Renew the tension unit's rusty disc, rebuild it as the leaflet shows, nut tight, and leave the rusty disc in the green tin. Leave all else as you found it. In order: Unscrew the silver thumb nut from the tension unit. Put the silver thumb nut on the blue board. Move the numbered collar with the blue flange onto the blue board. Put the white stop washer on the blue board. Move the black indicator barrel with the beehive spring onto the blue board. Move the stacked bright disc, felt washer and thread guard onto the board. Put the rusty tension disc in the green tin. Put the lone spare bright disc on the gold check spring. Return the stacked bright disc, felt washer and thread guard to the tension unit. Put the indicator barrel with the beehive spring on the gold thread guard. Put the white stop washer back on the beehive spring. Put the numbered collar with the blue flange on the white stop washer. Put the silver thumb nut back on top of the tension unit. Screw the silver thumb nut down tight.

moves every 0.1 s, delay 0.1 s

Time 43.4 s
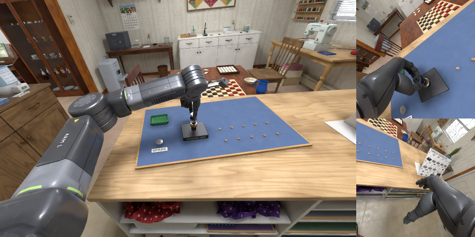C536 R603548267500600500551500586096t515488623i521606624m504606625r487607622l472604602e601503164 L511590380501600500528500404017t516469624i523437625m506436625r490457556l478458551e441552331 E531529

L499500498500462501500t500492498i500502500m500503499e541497502
L499500498500492501500t500498500i500501500m500501500
L499500498500520500500t500501500i500499500m499500500
L499500498499544500500t500501500i500499500m500499500
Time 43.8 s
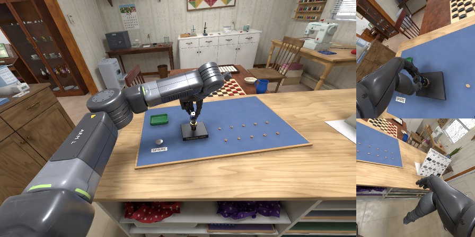C536 R603548267500600500551500586096t515488623i521606624m504606625r487607622l472604602e601503164 L510590380500600501546501411020t516471625i524437625m506435625r490457556l478458551e446551331 E531529

L499501497499556501500t499501500i500498500m500498500e456505495
L499501497500561501500t499501500i500497500m500497500
L499500498500562500500t499503500i499496500m500496500
L500500498500560499500m500498500
